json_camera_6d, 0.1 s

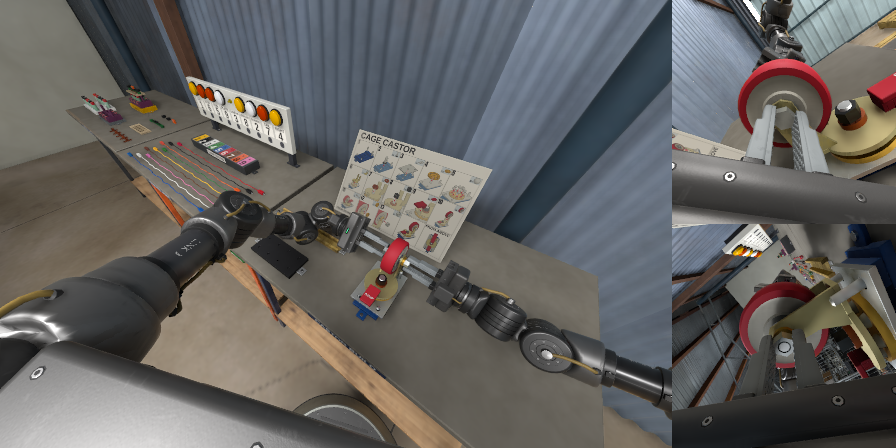R 191 105 575, -77 -46 45, -24 85 46, 18. L 127 67 610, 78 45 -44, -41 89 19, 18. Base. Camera 597, 0 -70 -72
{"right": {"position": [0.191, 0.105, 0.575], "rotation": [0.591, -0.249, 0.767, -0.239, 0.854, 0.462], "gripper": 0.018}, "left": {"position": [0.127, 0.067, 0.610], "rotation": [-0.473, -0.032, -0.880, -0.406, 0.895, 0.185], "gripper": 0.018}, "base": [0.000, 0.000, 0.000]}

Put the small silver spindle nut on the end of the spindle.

{"right": {"position": [0.190, 0.104, 0.574], "rotation": [0.499, -0.014, 0.867, -0.387, 0.891, 0.237], "gripper": 0.013}, "left": {"position": [0.127, 0.068, 0.611], "rotation": [-0.474, -0.016, -0.880, -0.399, 0.895, 0.199], "gripper": 0.010}, "base": [0.000, 0.000, 0.000]}
